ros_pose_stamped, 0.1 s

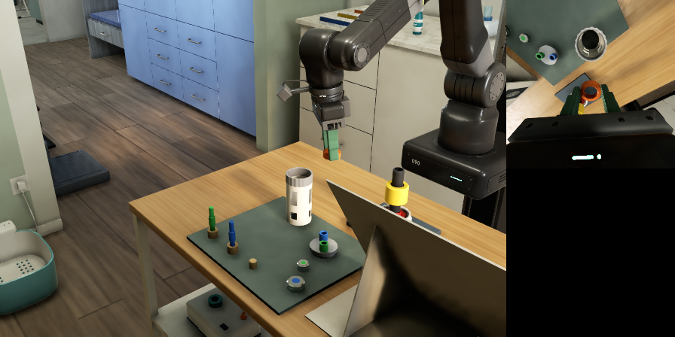R 571 -6 183, -10 6 -99, -53 -85 1, 37. Base. Camera 1340 752 680, -53 -72 -45, -80 60 -3
pose: {position: {x: 0.5714, y: -0.0060, z: 0.1828}, orientation: {x: -0.960, y: 0.273, z: 0.056, w: 0.013}}
gripper: {position: 0.0367}
base: {forward: 0.0000, left: 0.0000, turn_left: 0.000}

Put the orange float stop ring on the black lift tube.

pose: {position: {x: 0.5411, y: 0.0375, z: 0.1821}, orientation: {x: -0.973, y: 0.222, z: 0.059, w: 0.012}}
gripper: {position: 0.0269}
base: {forward: -0.0001, left: -0.0001, turn_left: 0.000}
